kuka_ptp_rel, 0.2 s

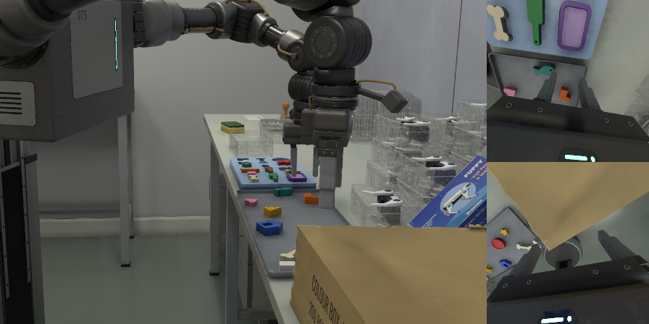R joints 110 22 -114 87 -75 19 154, 582 -206 204, 0 0 -100, 0 -100 0, 110. L joints 96 62 -115 101 -70 -1 53, 461 469 65, 0 0 -100, 97 25 0, 42. Torso joints 686. Camera 656 -1138 452, -21 95 -22, 98 22 2

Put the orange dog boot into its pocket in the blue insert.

R: PTP_REL {A1 0.07, A2 -0.08, A3 0.02, A4 -0.03, A5 -0.06, A6 0.06, A7 0.04}
L: PTP_REL {A1 -1.27, A2 -5.29, A3 1.57, A4 0.32, A5 -0.39, A6 -0.39, A7 3.44}
